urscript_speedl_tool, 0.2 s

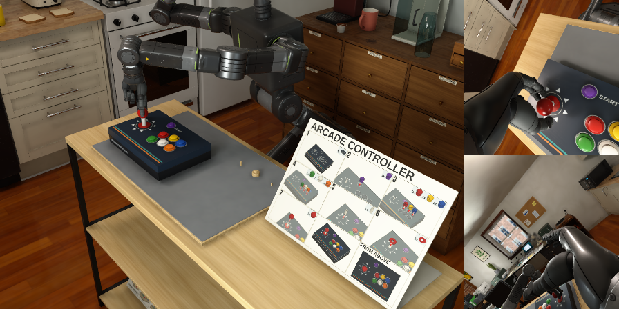R -247 441 1858, 14 3 -99, -98 -16 -14, 96, tips 15 -12 123, 21 106 124, 4 106 125, -13 107 122, -28 104 102. L -293 790 1502, 7 93 -37, 17 -38 -91, 39, tips 15 -19 125, 24 -74 125, 6 -73 126, -10 -40 62, -22 -40 56. Camera 909, 0 54 84, 100 0 0

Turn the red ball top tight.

speedl(in_tool([0.000, 0.000, 0.000, 0.00, 0.00, 0.00]), a=5) # right
rq_move(0) # right
set_thumb([0.000, 0.000, 0.000]) # right
set_index([0.000, 0.000, 0.000]) # right
set_middle([0.000, 0.000, 0.000]) # right
set_ring([0.000, 0.000, 0.000]) # right
set_little([0.000, 0.000, 0.000]) # right
speedl(in_tool([-0.001, 0.005, -0.001, -0.01, 0.81, -1.93]), a=5) # left
rq_move(153) # left
set_thumb([0.000, 0.000, 0.000]) # left
set_index([0.000, 0.000, 0.000]) # left
set_middle([0.000, 0.000, 0.000]) # left
set_ring([0.000, 0.001, 0.006]) # left
set_little([0.003, 0.006, 0.017]) # left
